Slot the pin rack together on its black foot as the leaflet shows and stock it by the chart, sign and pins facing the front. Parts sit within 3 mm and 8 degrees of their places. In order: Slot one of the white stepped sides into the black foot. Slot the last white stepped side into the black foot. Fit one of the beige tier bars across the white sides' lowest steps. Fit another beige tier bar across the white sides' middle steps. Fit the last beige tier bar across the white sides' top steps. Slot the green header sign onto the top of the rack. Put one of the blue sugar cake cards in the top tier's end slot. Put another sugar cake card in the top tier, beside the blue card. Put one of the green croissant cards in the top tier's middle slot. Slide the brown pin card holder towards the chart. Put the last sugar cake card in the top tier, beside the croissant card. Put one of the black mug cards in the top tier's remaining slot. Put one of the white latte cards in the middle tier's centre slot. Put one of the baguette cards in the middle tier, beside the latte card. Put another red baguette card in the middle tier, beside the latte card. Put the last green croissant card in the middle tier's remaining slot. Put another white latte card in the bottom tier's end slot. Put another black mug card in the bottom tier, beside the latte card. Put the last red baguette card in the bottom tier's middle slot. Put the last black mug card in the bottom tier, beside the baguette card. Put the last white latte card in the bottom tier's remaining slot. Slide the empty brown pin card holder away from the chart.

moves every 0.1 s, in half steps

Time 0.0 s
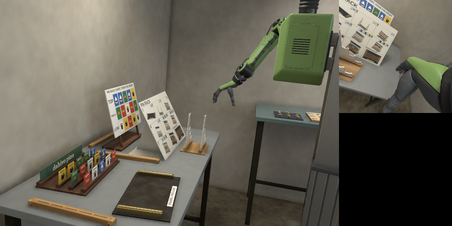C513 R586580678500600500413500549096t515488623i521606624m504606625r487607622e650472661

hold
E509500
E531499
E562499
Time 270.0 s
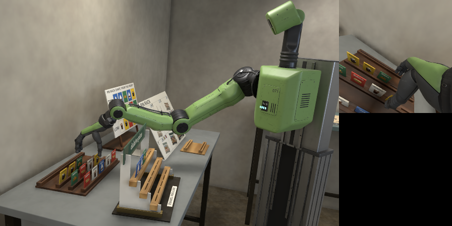C513 R424616546496600495402497522082t515499624i521596626m504596625r488596622e518585570

hold
R502498500500500500500
R500502498
R498520499
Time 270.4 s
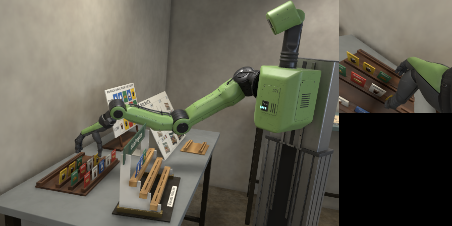C513 R424617546495600494402497521082t515499624i521596626m504596625r488596622e518585570

R498540499498498500500
R498556499
R500558498
R501550498498500500500
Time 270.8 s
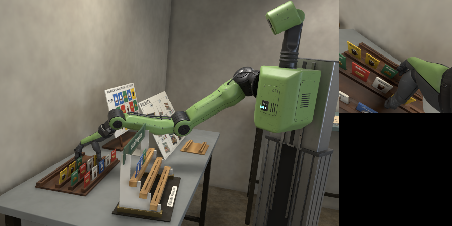C513 R424628545496600493402497520082t515499624i521596626m504596625r488596622e519586569

R502538500
R500520500
R500506500
R500502500500500502500t501501500
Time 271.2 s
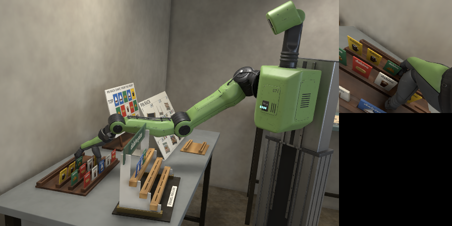C513 R424632545495600492402497520082t514499624i521596626m504596625r488596622e520587569

hold
R500502502500500500500t503502501
Rt504503501
Rt504503501
Rt505503501
Rt505504501
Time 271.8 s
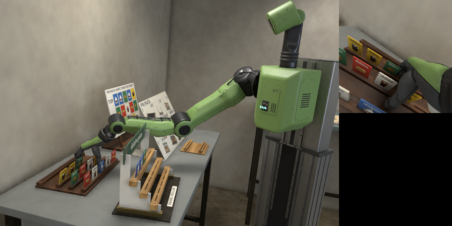C513 R424632545496600493402497520082t515499625i521596626m504596625r488596622e520587569

hold
Rt504503500
Rt504503499
Rt503503499
hold
R500502502t501502500
Rt499500501
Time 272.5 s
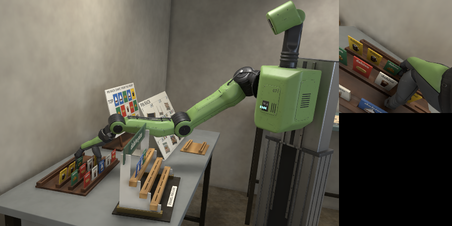C513 R424632545496600492402497520080t517500624i521596626m504596625r488596622e520587569

Rt498498501
Rt496497501
Rt496497500
Rt496496499
Rt496495499
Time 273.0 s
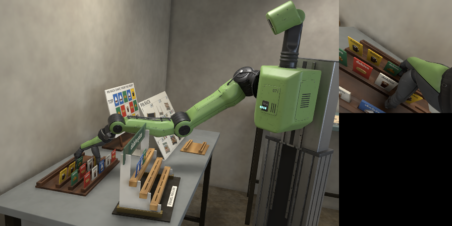C513 R423632545495600492402497520082t514499625i521596626m504596625r488596622e520587569

Rt497495498
Rt500500499
Rt503506499
Rt504508500i500499500m500499500r500499500
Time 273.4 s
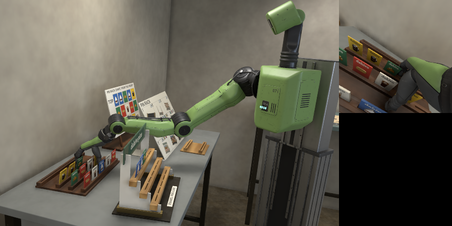C513 R424632545495600492402497520084t513497624i521596626m504596625r488596622e520587569

Rt502517500i500491501m500486500r500490500
Rt501527499
Rt500534497i500493500
Rt501535495i500496499
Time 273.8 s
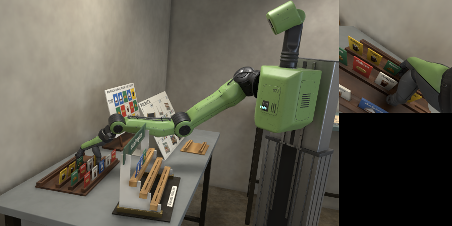C513 R424632545496600492402497520064t515510624i521589626m504588626r488588622e520587569

Rt500535495m500494499r500496500
Rt500535494i501494499r500493499
Rt501536493r500490499
Rr500487499
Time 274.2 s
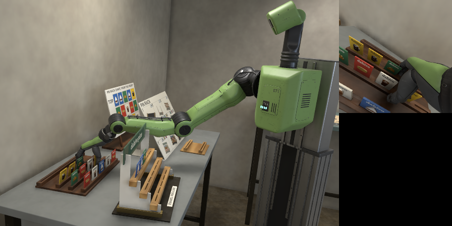C513 R424632545496600492402498521063t514512625i521590625m504589626r487589621e520587569

Ri500493500r501485499
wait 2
R496504509
R496504515501502504500
R493502524501506504500
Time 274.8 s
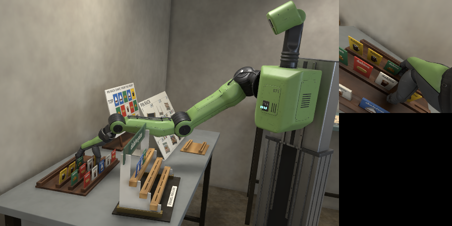C513 R424632545496600492402498521063t514511625i522589625m504589625r487588621e520587569

R490502535501508504500
R490502546502508501500t504536493r500497500
R491502549502508501500t502536493r500496500
R492502551503508503500t500535493i500492500m500492499r500493500
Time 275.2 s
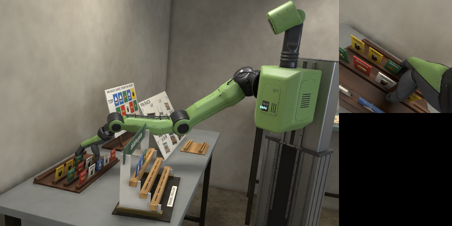C513 R422632551496600493403498526062t517513625i522591625m504590625r488590622e519586571

R492502553505506503500t497534493i500490500m500490499r500489500
R492502553506504501500t495534492r500486500
R492502551506504501500t492534492r500484499
R491502549507504502500
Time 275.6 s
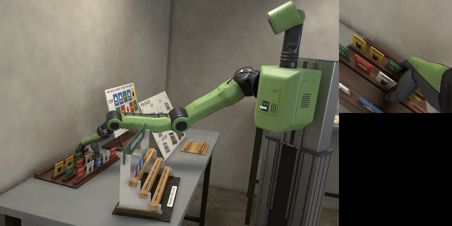C513 R420632559497600496404498529062t517513625i522591624m504590626r487588622e517583573

R493502547
R494502545507502502500
R494502543
R496502536505502503500
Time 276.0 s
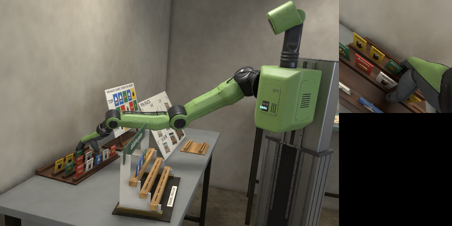C513 R418632565498600499405498530062t517513625i521590624m503590626r486588622e516581575

R499502529
hold
hold
hold
R500500518505498503500
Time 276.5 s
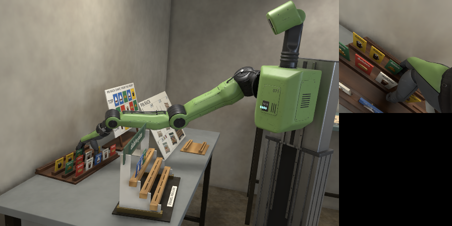C513 R418632566498600499405498531062t517513625i521590624m503589626r486588622e515580575

R501500522
R500500527507496502500
R501500531509494502500
R500500535511494502500
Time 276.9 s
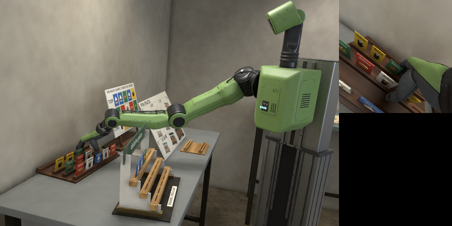C513 R418632569499600502404498529062t518513625i521591624m503589626r486587622e515580576

R499500537513492501500
R498500535513492501500
R500500533511492502500
R500502525509494502500
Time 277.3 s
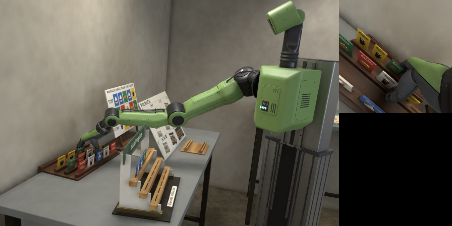C513 R417632574500600507403498525062t519513625i521591624m503589626r486587622e514578578

R500502518
hold
R498502511
hold
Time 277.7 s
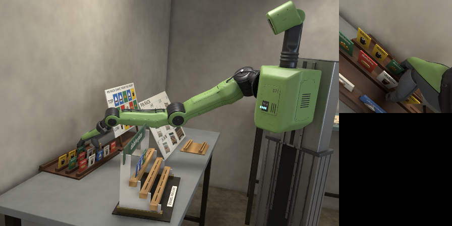C513 R417631576499600509403497524062t519513625i521591624m503589626r486586622e514579578

R500502508502498501500
Rt497507499i500506500m500506500r500508500
Rt496476497i500507500m500511500r500516499
R499502504t496474497i500507500m500514499r500517498
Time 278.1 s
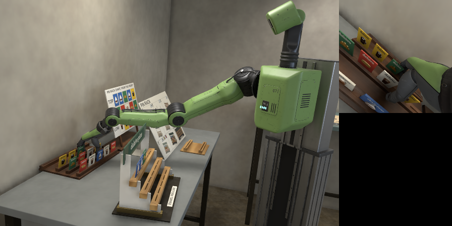C513 R417631576499600510403497523071t517510625i521596625m503595626r486593622e515579579

Rt497474496m500505500
Rt499492498i500499500m500497500r500499500
Rt500500499m500494500r501494501
Rt501506500i500498500m500495500
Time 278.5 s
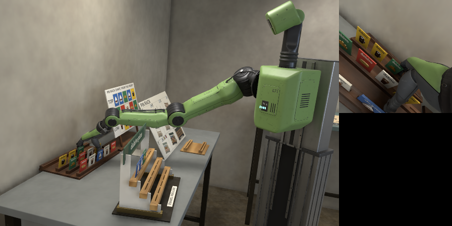C513 R417632577499600510403496523090t514492623i521597625m503598625r486599621e515579579

Rt502509500r500497501
Rt501506501r500499501
Rt500502501i500499501
Rt499499501
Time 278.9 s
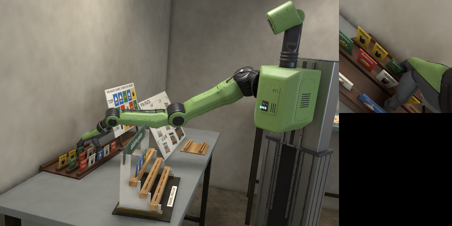C513 R417632577499599510403496523081t516499624i521596625m503595626r487597622e515579579

Rt499498501
Rt499497500
Rt499500500m500501500
Rt500501500
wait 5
Rt501501499
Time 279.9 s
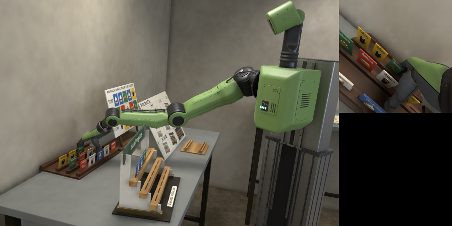C513 R417632577499599510403496523083t515498625i521596626m503596626r487597622e515579579

hold
hold
hold
R500480500502500500500t500500501r501500500
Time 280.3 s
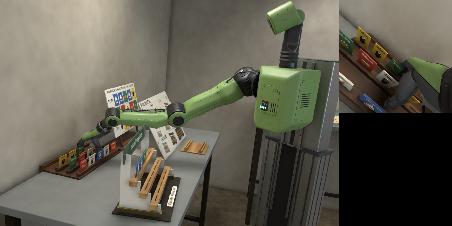C513 R417632577499599510403496523082t515499624i521596626m503596626r487597622e515579579

R500458500
R500430500502502500500
R500410500502504501500
R501410504498510511500
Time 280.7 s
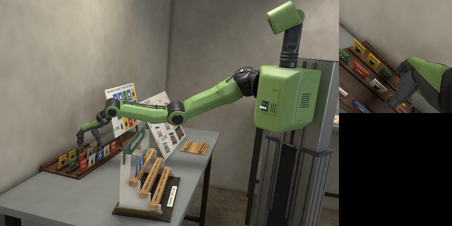C513 R417618577498599512403495524082t515499625i521596626m503596626r488597622e514577581

R502424510492518518500
R503434514488520526500
R503436514488518528500
R507436513486518528500
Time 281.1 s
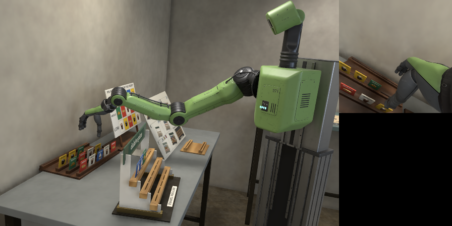C513 R417602579482598506409481538082t515499625i521596626m503596626r488597622e517580588

R507434511486516528500
R509436510486514528500
R509438510486514528500
R509444510485512524500
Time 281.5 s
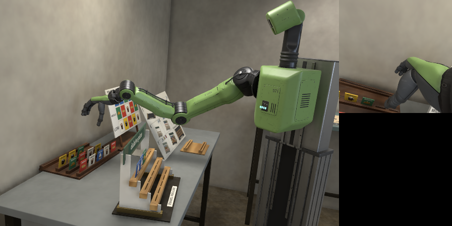C513 R418588581461592498420468550082t515499625i521596626m503596626r488597622e520581597

R506454507488508519500
R503474503495504512500
hold
hold
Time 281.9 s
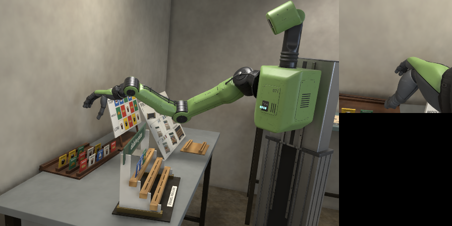C513 R419581582453588495425463555082t515499625i521596626m503596626r488597622e521580601

hold
hold
Rt505506500i500494500m501493500r500493500
Rt504521500i500483501m500485500r499483500
Rt502532500i500483500m499490502r497485501
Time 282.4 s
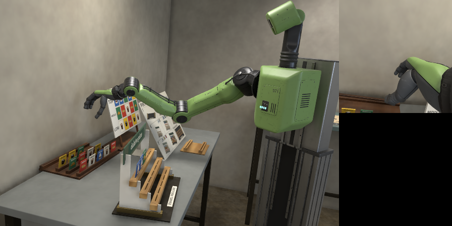C513 R418581582453588495425463555057t519513625i521584626m504585626r487584622e521580601

Rt500526500i500484500m500484497r498483499
Rt501522498i500487499m501484496r500484497
Rt501513499m501484496r501484496
Rm501485494r502485495
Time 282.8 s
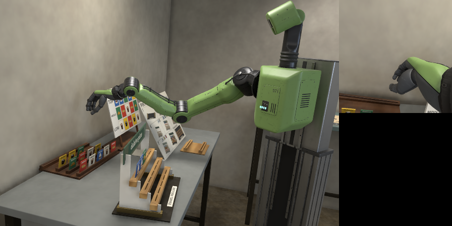C513 R418581582453588495425463555013t520539624i521568625m504567622r486564619e521580601

Rm500486493r502486494
Rm500486492r502486493
Rm500487491r502487492
Rm501488491r502488491
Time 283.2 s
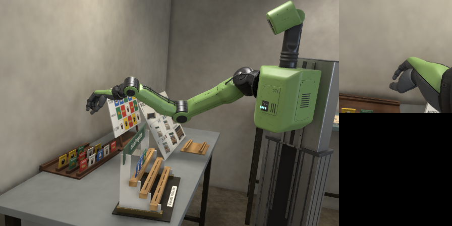C513 R418581582453588495425463555002t520541624i521568625m504548611r489545609e521580601

Rm501489490r501489491
Rm501490489r502490490 B499500500
Rm500491489r501491489 B493500500
Rm500492489r501491489 B485500499
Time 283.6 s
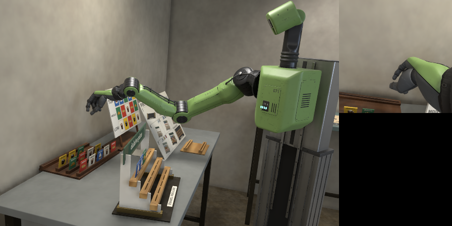C513 R419582581453588494424463554000t520541624i521568625m505535597r491532595e521580601

Rm500494489r501493488 B483500495
Rm500496491r501495490 B489500491
R500500500m500499493r500498492 B489500503
Rm500500494r500500494 B480500525
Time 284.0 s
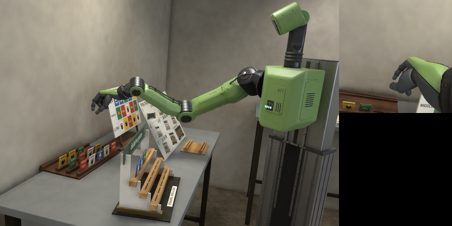C513 R424582581453588493423464553000t520541624i521568625m505531586r492526583e526580603

R500500492m500501495r500501495 B468499541
R510492498500500500500m500501495r500501495 B464499541
R509492505m500502495r500501495 B468500533
Rm500502495r500502495 B480501518
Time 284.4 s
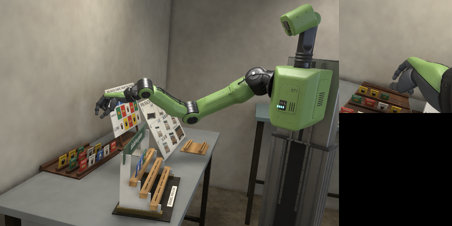C513 R434580563454588487417463542000t520541624i521568625m505533579r492528576e531580597

R490508499m500502496r500502496
R492506497500500500500r499502496
Rr499502496
Rr499502496
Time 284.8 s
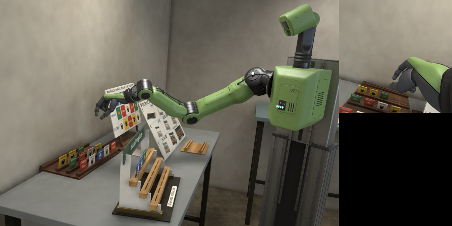C513 R433582564455588488417463543000t520541624i521568625m505534576r491531570e532580598

Rr500502496
Rr500502498
hold
hold
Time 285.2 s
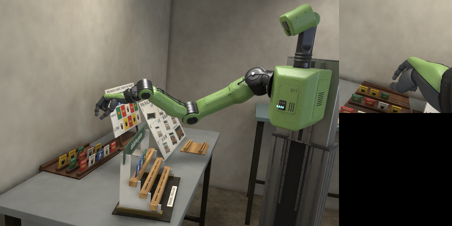C513 R433581563455588487417463543000t520541624i521568625m505534576r491533567e532580598

hold
hold
R500502500 B500500500
R500514500e500514500
R500530500e500530500
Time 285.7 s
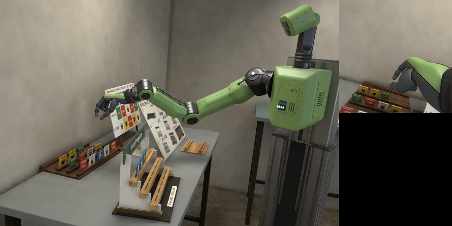C513 R434583563454588487417463543000t520541624i521568625m505534576r491533567e532581598

R500542500e500542500
R500552498e502546502
R500550498e502546502
R500544500e500544500
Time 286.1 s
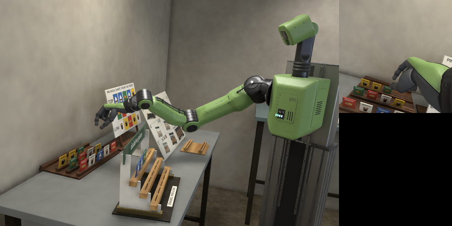C513 R434593563455588487417464542000t520541624i521568625m505534576r491533567e532591598

R500542500e500544500
R500544500e500544500
R500544500e500544500
R502538500e498542498
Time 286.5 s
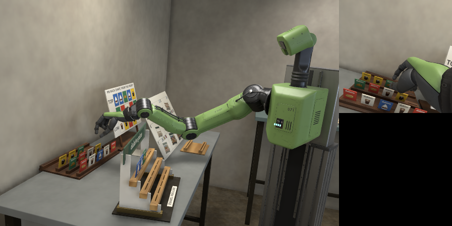C513 R433603563455588487417464543000t520541624i521568625m505534576r491533567e532601598

R502524498e496534496
R500508498
hold
hold
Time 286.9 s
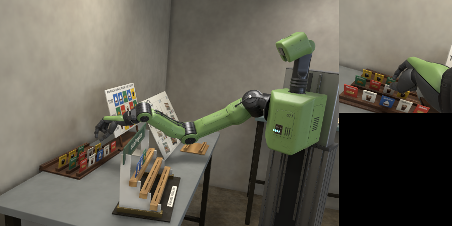C513 R433606563454588487417463543000t520541624i521568625m505534576r491533567e531605597

hold
hold
R500520500
R502536502
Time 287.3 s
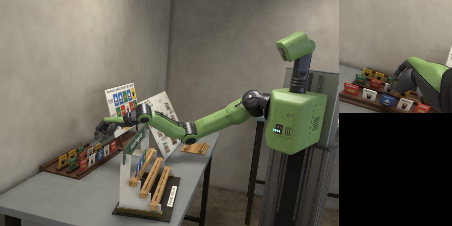C513 R434609563455588487417464542000t520541624i521568625m505534576r491533567e532606598

R504548502498498500500
R502550502498498500500
R502542500498498498500
R504532500
